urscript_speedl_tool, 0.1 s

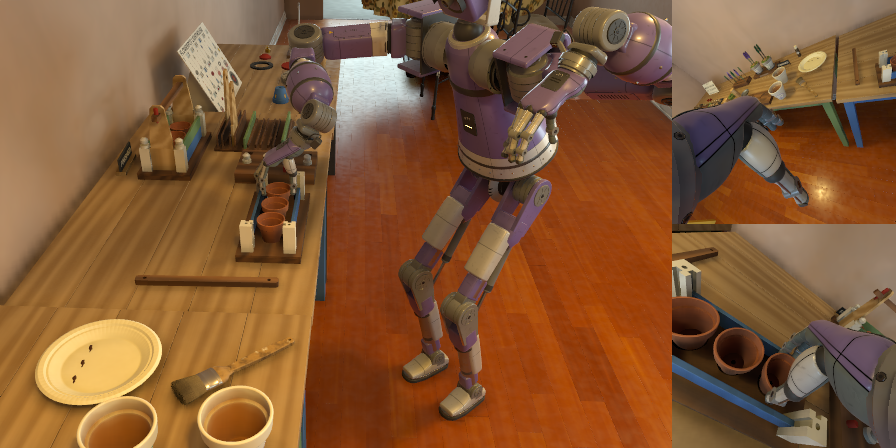R -138 787 1442, 2 100 -2, -100 2 4, 58, tips 17 14 127, 25 86 127, 2 88 126, -13 99 122. L 356 471 1036, 0 100 0, 83 0 55, 96, tips 15 12 123, 21 -106 124, 4 -106 125, -13 -107 122. Base. Camera 1663, 1 53 85, 100 -1 0

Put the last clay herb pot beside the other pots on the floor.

speedl(in_tool([-0.004, -0.001, 0.002, 0.00, 0.00, 0.00]), a=5) # right
rq_move(141) # right
set_thumb([0.000, 0.000, 0.000]) # right
set_index([0.000, 0.000, 0.000]) # right
set_middle([0.000, 0.000, 0.000]) # right
set_ring([0.000, 0.000, 0.000]) # right
speedl(in_tool([0.000, 0.000, 0.000, 0.00, 0.00, 0.00]), a=5) # left
rq_move(0) # left
set_thumb([0.000, 0.000, 0.000]) # left
set_index([0.000, 0.000, 0.000]) # left
set_middle([0.000, 0.000, 0.000]) # left
set_ring([0.000, 0.000, 0.000]) # left
set_base([0.000, 0.000, 0.00])
